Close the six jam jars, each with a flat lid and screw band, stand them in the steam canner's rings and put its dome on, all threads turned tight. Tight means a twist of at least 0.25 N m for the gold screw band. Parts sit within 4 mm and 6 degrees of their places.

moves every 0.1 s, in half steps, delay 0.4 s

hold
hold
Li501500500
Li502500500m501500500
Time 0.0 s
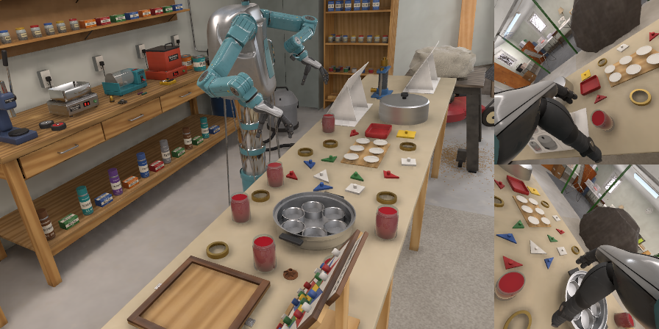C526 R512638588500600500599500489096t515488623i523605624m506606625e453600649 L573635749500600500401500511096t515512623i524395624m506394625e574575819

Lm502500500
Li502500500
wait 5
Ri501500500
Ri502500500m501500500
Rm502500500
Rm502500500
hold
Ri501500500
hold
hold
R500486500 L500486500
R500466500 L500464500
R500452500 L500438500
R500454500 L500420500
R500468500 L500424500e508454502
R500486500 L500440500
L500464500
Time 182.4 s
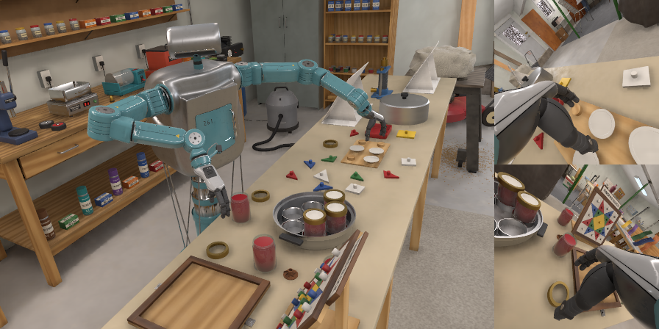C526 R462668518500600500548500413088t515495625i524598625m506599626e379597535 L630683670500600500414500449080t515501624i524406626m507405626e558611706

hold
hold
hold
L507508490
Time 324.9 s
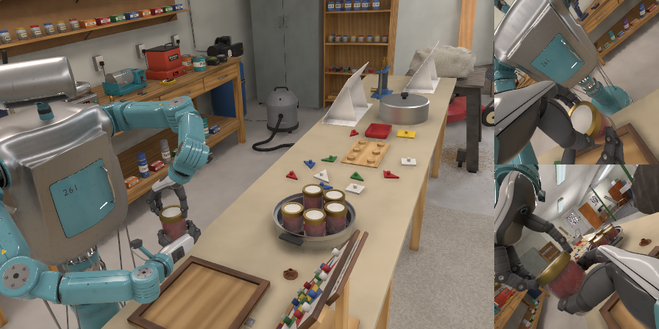C526 R433663483468509594595499532065t515506625i524585625m507585625e356651426 L432649484499600499594500466065t511495624i524415626m507414625e439596540

Rt500494499 Lt510464495
hold
Rt500499500 Lt509464495i497516498
R502498492t500502500
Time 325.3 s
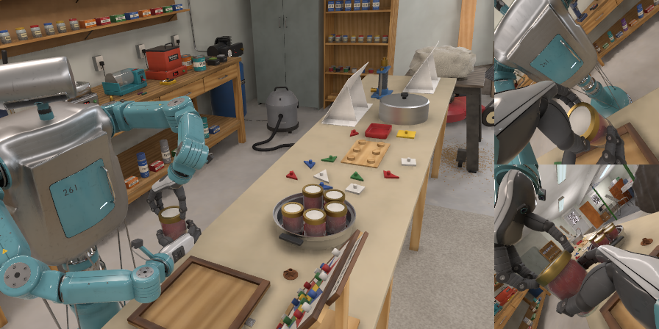C526 R433663483467509594594499533070t515503625i524588625m507588625e356651426 L432649484500600499594500465065t505495623i525416626m508414625e439596540

R509496473 L500496500500498500500
R515494454
R521494442
R521494435498500499500 L506496506500494500500t506463495
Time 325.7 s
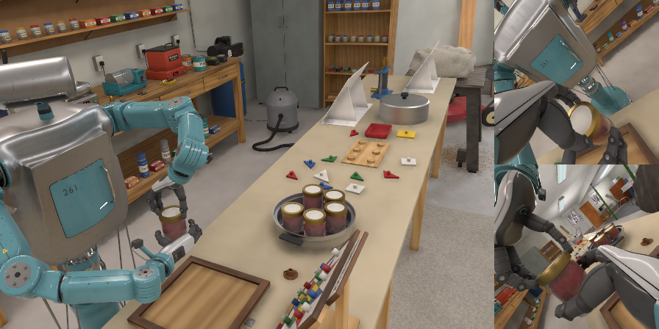C526 R433663483466509594594499534081t515498624i524594625m507594625e356651426 L432649484500600499593500464065t511495624i525415626m508414625e439596540

R516494431490504497500 L524492518500480500500
R503498432477508493500 L541488530500464500500
R483502436459514489500 L553484538500452500500
R467504439446518485500e413476411 L560484542500448500500e523490572
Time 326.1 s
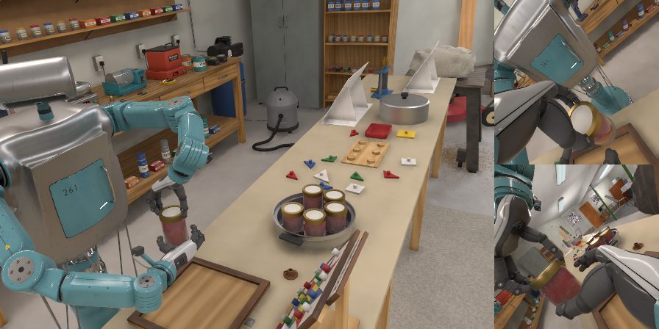C526 R437662473467509594594499534078t515500624i524594625m507594625e360648427 L432649484500600499594500465066t513495624i525415626m507414625e439596540

R453508437431522484500e393460403 L569482547500440500500e519488579
R444510432419528485500e384438408 L579480555500432500500e518490590
R441510429411530488500 L587480562500426500500e512488594
R440512432410528492500 L587480562500426500500
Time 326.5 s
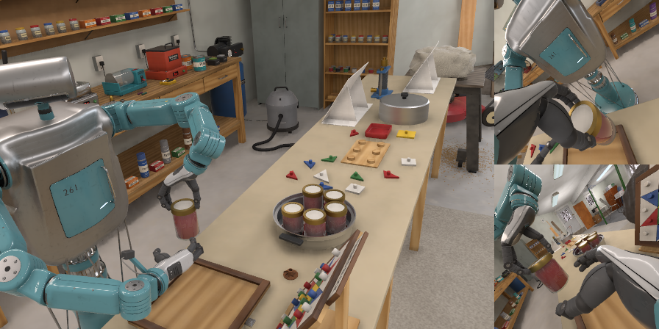C526 R436663459475530592596500527078t515500624i524594625m507594625e358643420 L442647491500600499600500492066t516495624i524414625m507414625e443596549

R441514435413526497500 L586482561500426500500
R446518439415526502500 L588484560500424500500
R456514446427524504500 L589486562500424500500e493492575
R469510459444518503500 L589490562500424500500e489490568
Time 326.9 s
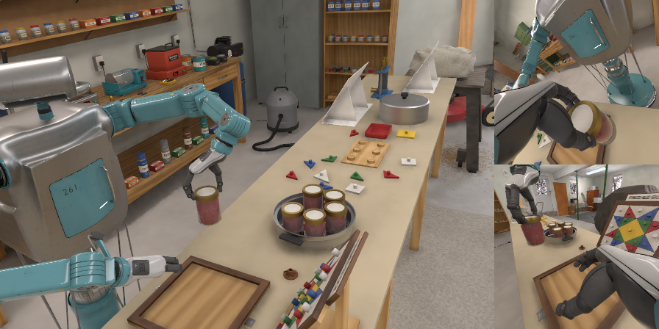C526 R426667443495579562600501506079t515500624i524594625m507594625e335631402 L458643502500600499591500541066t516495624i524414625m507414625e447594567

R481506473465512504500 L589496562500422500500e489494561
R494502487 L592502561501422498500e490498551
R499500497495500503500 L591508563501424498500e490500543
R500500500497500501500 L589510562500424500500e491498535
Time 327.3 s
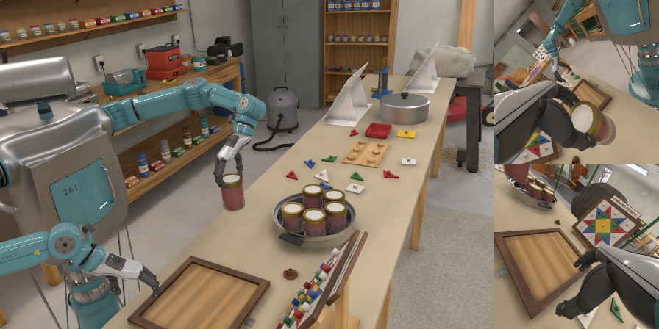C526 R416671429501599511599500488079t515500624i524594625m507594625e325620396 L477641515500600499556501583066t516495624i524414625m507414625e447593584

L587510562500424500500
L587510562501424498500
L588510560501426498500
L585510557501428498500
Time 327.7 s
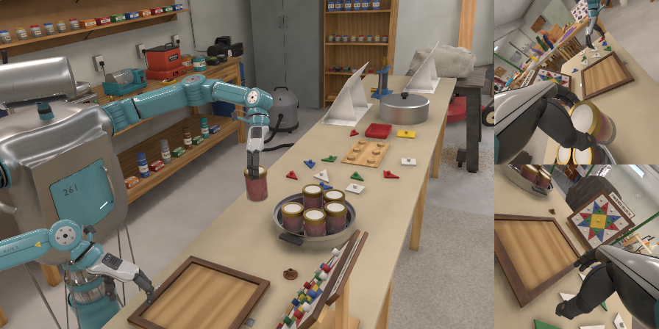C526 R414672427500600500599500485079t515500624i524594625m507594625e325620396 L496642528500600500504500600066t516495624i524414625m507414625e445592595

L571510548501438498500e503492490
L552504535501454498500e504490487
L531500520501474498500
hold
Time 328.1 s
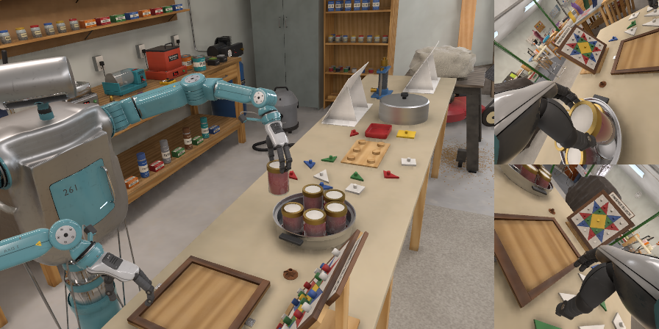C526 R414672427500600500599500484079t515500624i524594625m507594625e325620396 L514645541499600500451500587066t516495624i524414625m507414625e443593599

L502498501500498500500
hold
hold
L501496498
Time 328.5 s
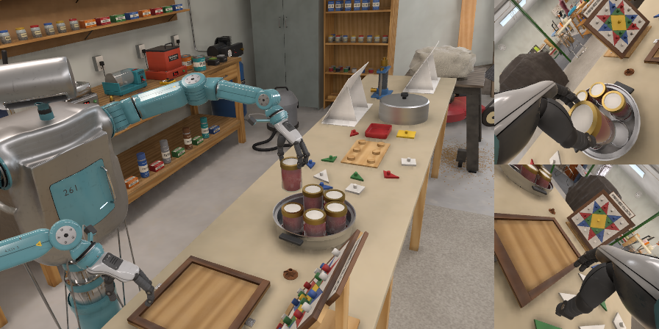C526 R414672427500600500599500484079t515500624i524594625m507594625e325620396 L524647548500600500428500570066t516495624i524414625m507414625e444592597

hold
hold
hold
L498514493
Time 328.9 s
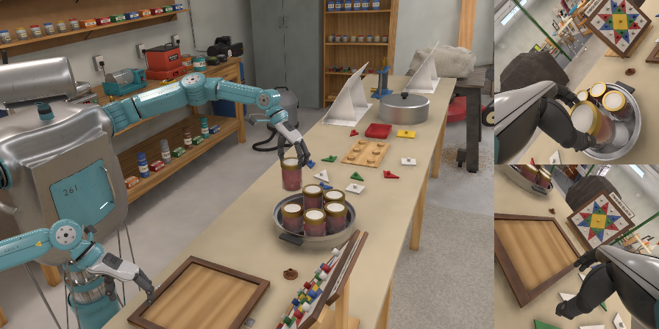C526 R414672427500600500599500484079t515500624i524594625m507594625e325620396 L524647548500600500428500569066t516495624i524414625m507414625e444592597

L498530487503498499500
L500542487
L501542492
L499546496
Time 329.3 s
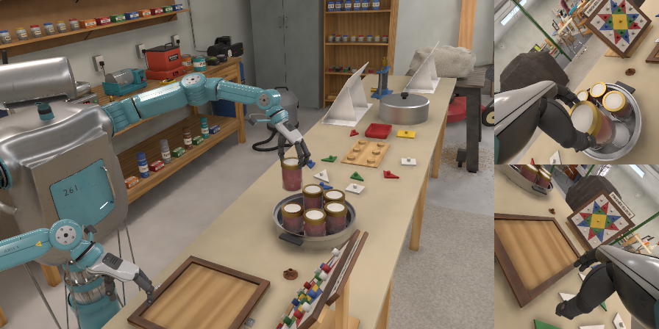C526 R414672427500600500599500484079t515500624i524594625m507594625e325620396 L524648547500600500428500569066t516495624i524414625m507414625e444592596

L499546497
L498546499
L500544500
L500540500e505518491
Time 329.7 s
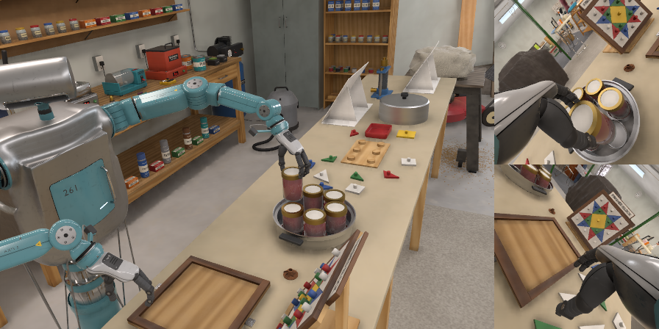C526 R414672427500600500599500484079t515500624i524594625m507594625e325620396 L524656545500600501427500569066t516495624i524414625m507414625e445595595

L500532500e505514491
L500516500e501508496
Le501500498
hold
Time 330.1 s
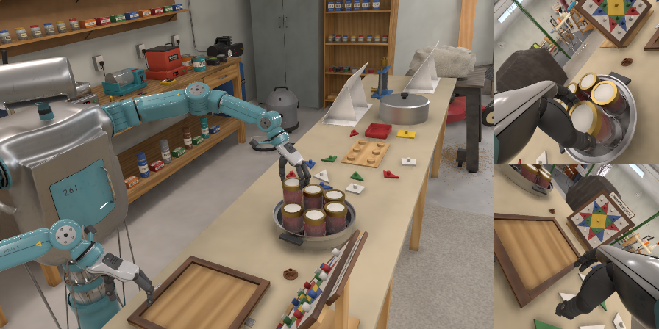C526 R414672427500600500599500484079t515500624i524594625m507594625e325620396 L524666545500600501427500569066t516495624i524414625m507414625e446600594

hold
hold
L500498500
L499502502
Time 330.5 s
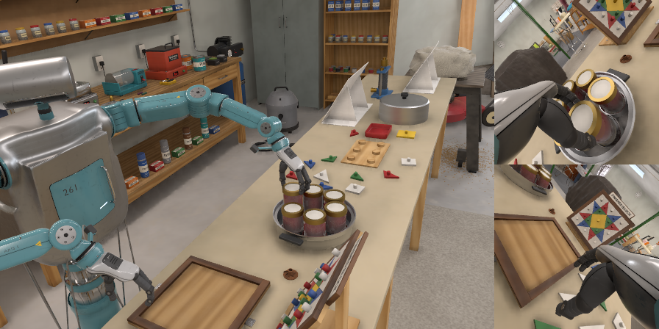C526 R414672427500600500599500484079t515500624i524594625m507594625e325620396 L524670545500600501427500569066t516495624i524414625m507414625e446602593

L497506501
L498506499
L500506500m498517497
L500506500500502500500
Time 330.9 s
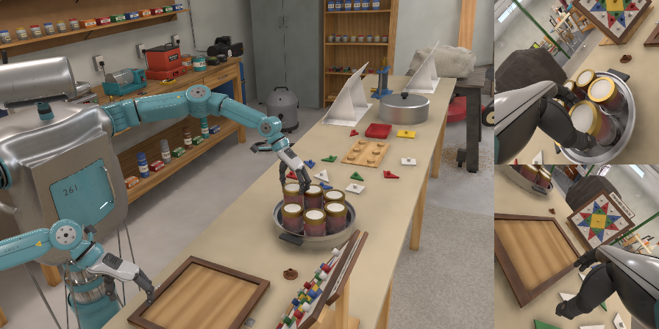C526 R414672427500600500599500484079t515500624i524594625m507594625e325620396 L524670545500600501427500569066t516495624i524414625m507414625e446602593

L500508500
L500508500
L500508500
L501506498
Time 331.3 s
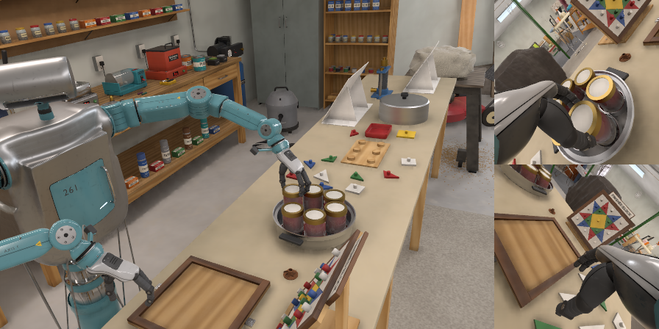C526 R414672427500600500599500484079t515500624i524594625m507594625e325620396 L524672545500600501428500569065t516495624i524414625m506415625e446603593

L499508497t501464495i499518499
L498508499
L499508502
L500506500497500501500
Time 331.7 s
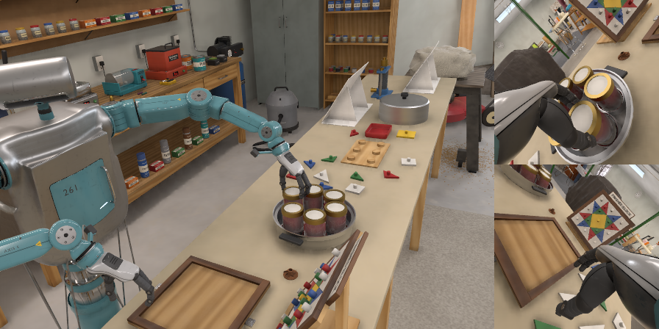C526 R414672427500600500599500484079t515500624i524594625m507594625e325620396 L524675545500600501428500569065t516495624i524414625m505415625e446605592

L500504500
L500504500500500500500
L500502500
hold
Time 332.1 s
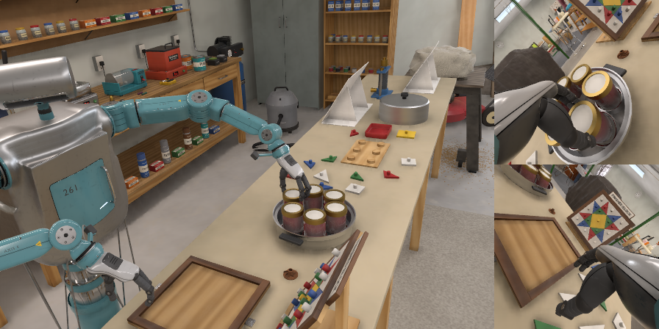C526 R414672427500600500599500484079t515500624i524594625m507594625e325620396 L524677545500600500428500569065t515495625i524414626m505414625e447607592

hold
L500502500t500480499i499510500m500510499
Lt500498500i500501500m500501500
L497500501t500501500i500499500m500499500
Lt500501500i500498500m500498500
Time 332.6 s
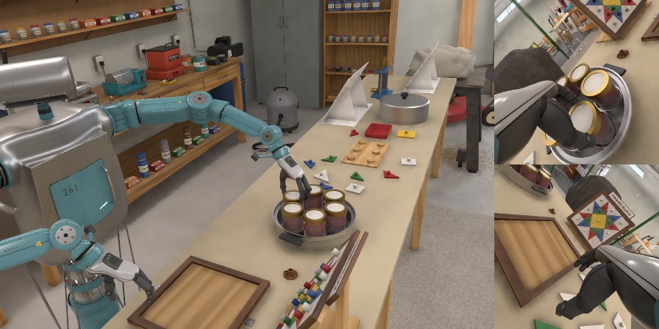C526 R414672427500600500599500484079t515500624i524594625m507594625e325620396 L524678545500600500428500569066t515495625i524414626m505414625e447608591

Lt500501500i500498500m500498500
L500500500t500502500i500498500m500498500
Lt500505500i500494500m500494500
Lt500503500
Li500497500m501496500
hold
R501496490t500507500i500494500m500494500 L500490500t500499500
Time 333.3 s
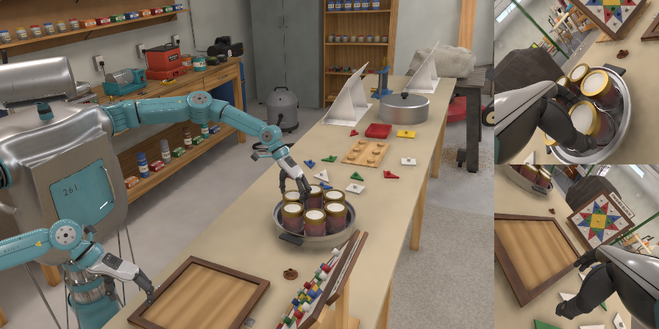C526 R414672427500600500599500484079t515500624i524594625m507594625e325620396 L524678545500600500428500569072t515498624i524411626m505411625e446608592

R502490467500504500500 L500468500
R505482439500508500500i500494500 L487452500
R508474416500510500500t500507500m500497500 L459456497
R509468400500512500500t500501500e485476495 L430474495e477458566
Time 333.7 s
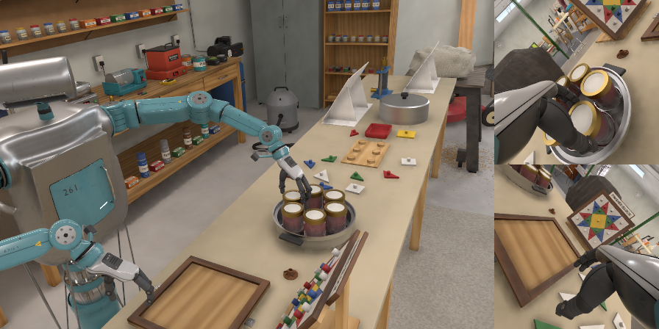C526 R414672427500600500599500484078t515500624i524594625m507594625e325620396 L524678545500600500428500569080t515501624i524406626m506406625e447608592

R509466394500514500500e489476494 L404494492e468476574
R509466392500516500500e495480496 L388504489e464496579
R509468392500514500500 L382508488e464510573
R512466390500514500500 L387508487
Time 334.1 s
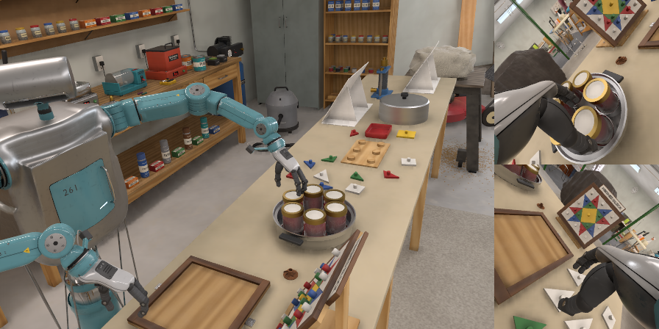C526 R415668413500600500598500479064t515508624i524587625m507587625e322617396 L519670544500600500428500569079t515500624i524406626m506406625e445601597

R512466390498514499500 L390510488
R511466392498514499500 L404508490
R509468392498514499500 L428506494
R509466392498514499500 L455504496
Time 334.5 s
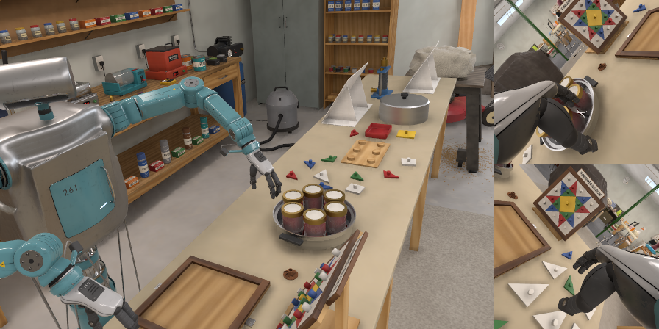C526 R417661390499600501595501469064t515508624i524587625m507587625e321613395 L496670543501600500428501569079t515500624i524406626m506406625e438599613

R510468396498514499500 L480504498
R510472411498512499500 L494502498
R507480433500510500500
R505486458
